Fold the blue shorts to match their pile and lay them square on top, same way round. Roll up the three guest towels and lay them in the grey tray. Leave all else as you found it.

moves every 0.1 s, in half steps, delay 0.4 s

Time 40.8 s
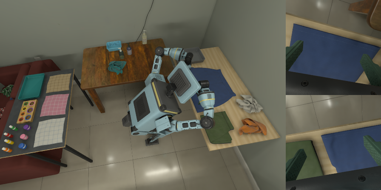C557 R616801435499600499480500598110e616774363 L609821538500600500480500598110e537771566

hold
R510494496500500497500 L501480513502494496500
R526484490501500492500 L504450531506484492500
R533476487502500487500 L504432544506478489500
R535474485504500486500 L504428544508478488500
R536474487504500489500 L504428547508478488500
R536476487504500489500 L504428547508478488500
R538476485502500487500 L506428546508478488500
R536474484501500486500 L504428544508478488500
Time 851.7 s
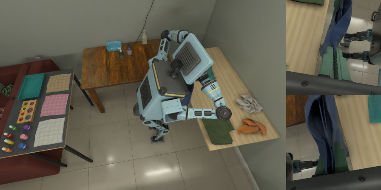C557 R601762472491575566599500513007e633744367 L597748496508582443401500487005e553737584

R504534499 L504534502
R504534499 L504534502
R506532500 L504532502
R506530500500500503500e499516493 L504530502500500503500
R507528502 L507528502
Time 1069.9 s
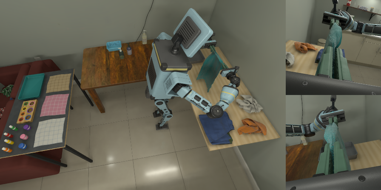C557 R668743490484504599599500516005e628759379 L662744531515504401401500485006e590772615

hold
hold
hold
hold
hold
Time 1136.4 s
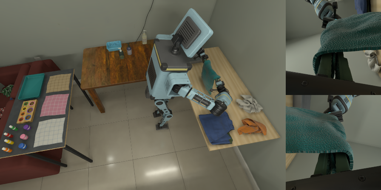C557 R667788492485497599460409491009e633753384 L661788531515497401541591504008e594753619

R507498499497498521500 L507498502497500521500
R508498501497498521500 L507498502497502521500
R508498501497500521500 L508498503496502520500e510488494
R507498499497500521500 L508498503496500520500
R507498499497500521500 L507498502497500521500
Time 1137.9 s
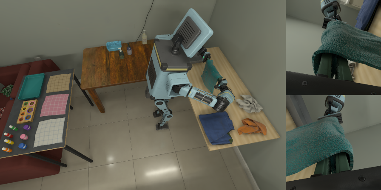C557 R673787493485497599509400499009e637748389 L667787532516496401492600495008e600748616

hold
hold
hold
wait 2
L499502501
R497506500500500506500 L497506500500500506500
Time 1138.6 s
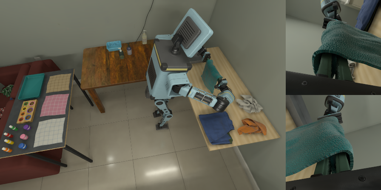C557 R673787493485497599509400499009e637748389 L667787532516496401492600495008e599748616

R496512498499498511500 L496512501499500511500
R493516498498498515500 L493516501498502515500
R493516498498500515500 L492518499498502515500
R490518498499500517500 L492518499498500515500
R490520498497498518500 L490520498497500518500
R487522498497498518500 L489522499496500520500
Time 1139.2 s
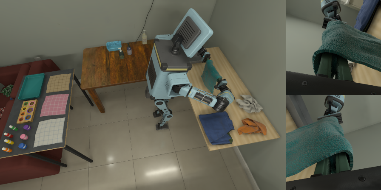C557 R673788493485497599513401499009e638748390 L666788532516497401489599495008e599749616

R487522498499498520500 L486522499496502520500
R486524499497500521500 L484524500497502521500
R485524498494500521500 L483524499500500521500
R480526496494500521500 L480528499500500521500
R478528496493500522500 L479528497500500521500
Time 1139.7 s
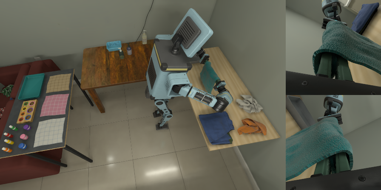C557 R670794493485497599528404501009e637750390 L664794531516497401473596492008e600751615

R476530494493500522500 L475530496500500524500
R473530494493500522500 L472530498500500524500
R471532494491500524500 L469532498501500523500
R468532494491500524500 L469532495503500524500
R468534494491500524500 L468532497501500526500
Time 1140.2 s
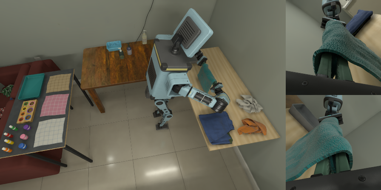C557 R664801492485499599548413506009e637753389 L658802531516499401452588492008e599753616

R468534494491500524500 L468532497501500526500
R469532495489500521500e501496501 L468534497504498523500e499498501
R469532495487500519500 L468532497507498520500
R469532495485500516500 L469532495509498519500
R469534495484502515500 L469534495510498518500
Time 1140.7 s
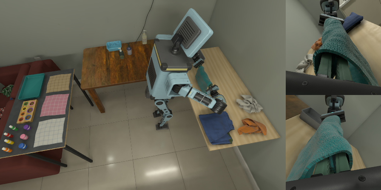C557 R657810491485503599564424512009e636755388 L651810529516503401435576492008e597754617

R469532495485502513500 L470532497510498518500
R469532495485502513500 L470530497510498518500
R472532495485502513500 L470530497510498518500
R475530496485502513500 L472530495510498515500
R475530496485502510500 L475530496512498513500
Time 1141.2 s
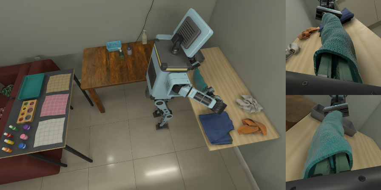C557 R648819490485513598575437519009e635754387 L642819528516513402422562495008e596754617

R477528499484502509500 L479530497513498512500
R480528499481502506500 L482530497516500510500
R482530497480500502500 L482530497518500508500
R483528496482500500500 L482528497518500505500
R485526498482500500500 L485526498517500504500
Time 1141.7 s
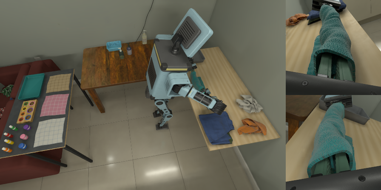C557 R640827488486525596582449526009e635755387 L634827527516525404414550499008e595754618

R486526499483500499500 L487524498517498504500
R489524499484500500500 L487524498515498505500
R489522499484502500500 L489522499515500505500
R490518498486502499500 L492518499514500504500
R493512498492500499500 L494510500
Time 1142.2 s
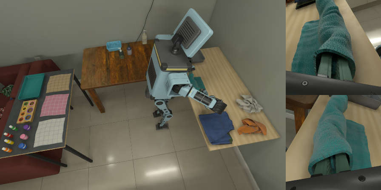C557 R635835488486541590583456533009e635754388 L629835526514541410411544506008e597753617

L497504500
L500500500501500501500
hold
L500500500
hold
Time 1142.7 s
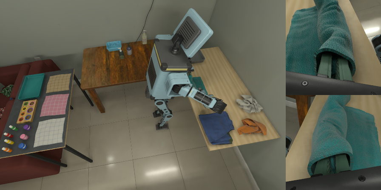C557 R633840487487551585583459537009e636755389 L626840526513551415409541510008e598752616

R499502499 L500504500
R497506500499498501500 L499508499
R497510500 L499510499
R499508501499500501500 L500508500
hold
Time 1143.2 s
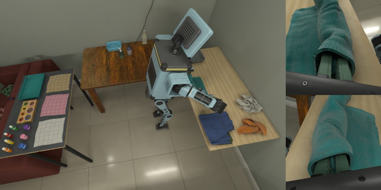C557 R632841487487551585583459537009e636755389 L626841525513552415409540510008e598752616

L499502499
hold
hold
R500500500500500500510
R500500500500500500506
hold
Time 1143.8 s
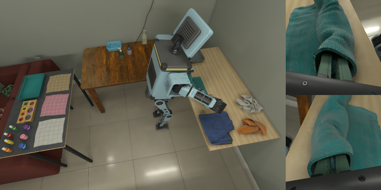C557 R632842487487552585584460538009e636756389 L626842525513552415409540510008e598754616

hold
hold
R500498494
R501496489
R502494485
R503492482
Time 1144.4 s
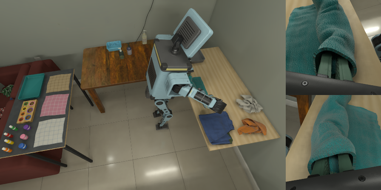C557 R632842487487552585584460538016e636756389 L626842525513552415409540510008e598754616

R503490479
R504490475
R503490473502496496500
R503488476502492490500
R504488475501492489500
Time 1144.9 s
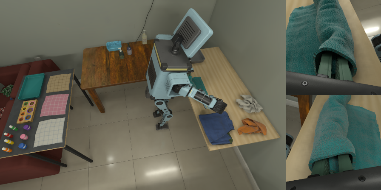C557 R633840483487552585583460538015e635752387 L626842525513552415409540510008e598754616

R504488475502492487500
R503490473502492487500
R503490476501494489500
R503490479501494489500
R503492482502494490500
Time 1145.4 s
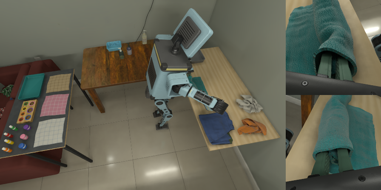C557 R634837477486551585578454541015e634748384 L626842525513552415409540510008e598754616

R502492485501494492500
R502494487501496492500
hold
hold
hold
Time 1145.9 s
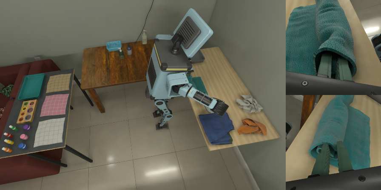C557 R635835471487552585571445545015e632744380 L626842525513552415409540510008e598754616

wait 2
R501500499505476463506
R501500499510454427512
R499500499512448414500
R499502499514448413507
R500500500512448414500
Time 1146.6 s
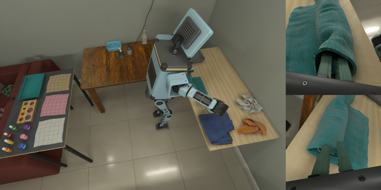C557 R635834470487552585565440547017e631744378 L626842525513552415409540510008e598754616

R500500500511448413506
R500500500513446412500
R501500499512448414506
R500500500512448414500
R500500500512448414506
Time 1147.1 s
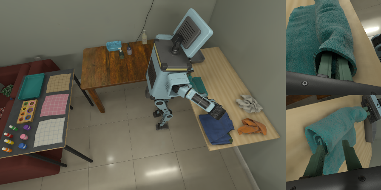C557 R635834470486552585485415550034e626748374 L626842525513552415409540510008e598754616

R500500500512448414500
R501500499512448414507
R500500500512448414500
R500500500512448414506
R499500499512448414500
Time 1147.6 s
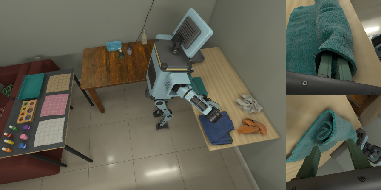C557 R635834470486552585410458511052e622754370 L626842525513552415409540510008e598754616

R499502499512448414506
R500502500512446414500
R501500499512448414506
R500500500512448414500
R499500501512448414507
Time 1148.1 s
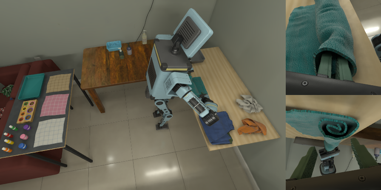C557 R635834470487552585415538463065e616760366 L626842525513552415409540510008e598754616

R500500500514446413500
R500500500512446414506
R500500500512448414500
R500500500512448414506
R500500500512446414500
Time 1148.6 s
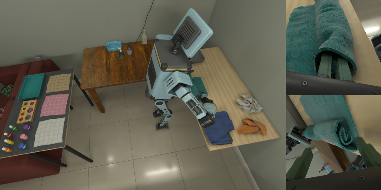C557 R635834470487552584495585447084e611765365 L626842525513552415409540510008e598754616

R500500500512450420500
R500500500507470451500
R500500500504490483500
hold
hold
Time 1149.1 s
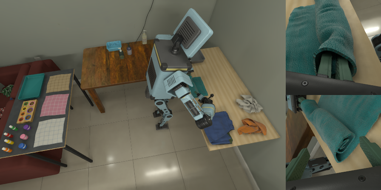C557 R635834470486552584580556478096e607770364 L626842525513552415409540510008e598754616

R500500503499498496500
R497500505499494490500
R497500505502492487500
R496502504501492486500
R495504507502490485500
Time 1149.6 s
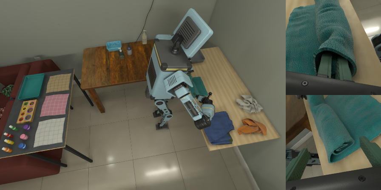C557 R635834470486551585592538492096e606772364 L626842525513552415409540510008e598754616

R495504510502490485500
R495504510501490483500
R495504510501488480500e507500505
R496506511501488480500
R498506513503488482500
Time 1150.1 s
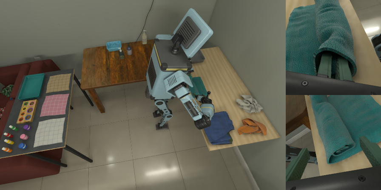C557 R634835471487552584597526499096e606773364 L626842525513552415409540510008e598754616

R496508514503488482500
R496510514501490483500
R498512515499494490500
R499516517499498496500
R499520517499500499500
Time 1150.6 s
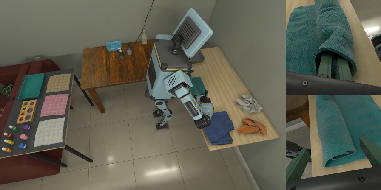C557 R633836474487553584599509510096e607774366 L626842525513552415409540510008e598754616

R498524515
R498522513
R498520507
R498518504
R500516503
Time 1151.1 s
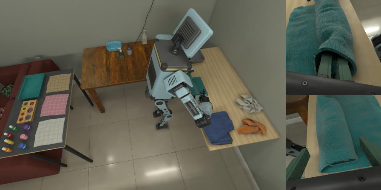C557 R632840479487554583599500515096e609777369 L626842525513552415409540510008e598754616

R501510501
hold
hold
R500500500499500501488
hold
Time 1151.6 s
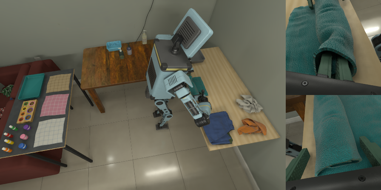C557 R631846481487554583599500515096e609781372 L626842525513552415409540510008e598754616

hold
hold
R500500500500500500487
hold
hold
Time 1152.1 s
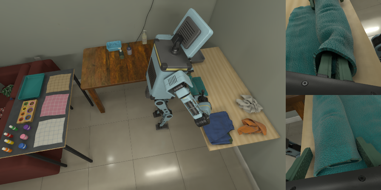C557 R631846481487555583599501515084e609781372 L626842525513552415409540510008e598754616

hold
R500500500500500500490
R500500500500500500490
R500500500500500500497
hold
hold
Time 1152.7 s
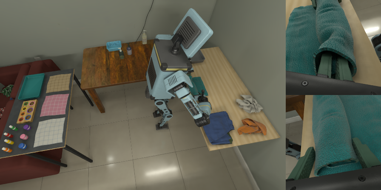C557 R631846481487555583599501515071e609781372 L626842525513552415409540510008e598754616

hold
R500500500500500500490
hold
R500500500500500500497
hold
R500500500499500499490
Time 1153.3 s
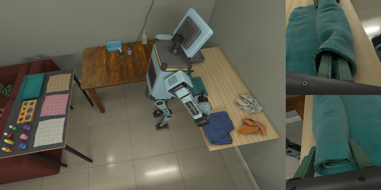C557 R631846481487555583599501515058e609781372 L626842525513552415409540510008e598754616

hold
R501500499500500500497
hold
hold
hold
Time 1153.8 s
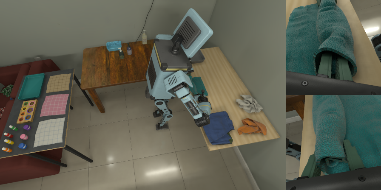C557 R631846481487555583599500515035e610781372 L626842525513552415409540510008e598754616

R500500500500500500490
hold
R500502500500500500497
hold
R500500500500500500490
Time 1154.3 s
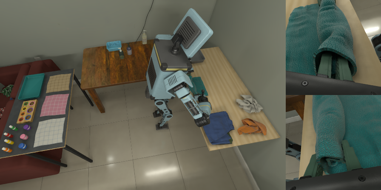C557 R631846481487555583599500515033e610781372 L626842525513552415409540510008e598754616

R500500500500500500490
R500502500500500500491
R500502500500500500491
R501500499499500499492
R501500499499500499492
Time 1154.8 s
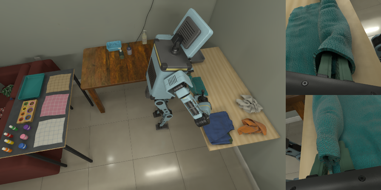C557 R631846481487555583599501515018e609781372 L626842525513552415409540510008e598754616

R500502500500500500492
R500502500
hold
hold
L501500501500500500506
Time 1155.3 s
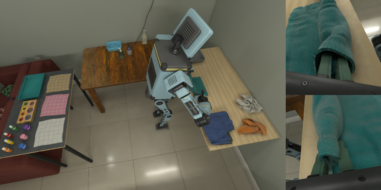C557 R631846481487555583599501515016e609781372 L626842525513552415409540510008e598754616

hold
L500500500
hold
hold
hold
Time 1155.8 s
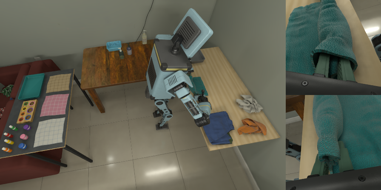C557 R631846481487555583599501515016e609781372 L626842525513552415409540510014e598754616

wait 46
L500500503
L499496508
L498494513
L498494515
L497492518
L497490521
L497490524500502497497
L497490527502504493509
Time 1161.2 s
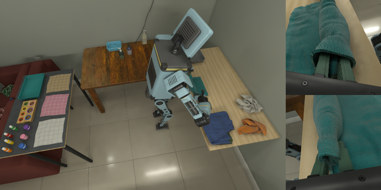C557 R631846481487555583599501515016e609781372 L626842527513552415409540510014e598753616

L496490525502508490490
L497488524502508487500
L497490524502508487504
L497492527502508487500
L498492528502506487500
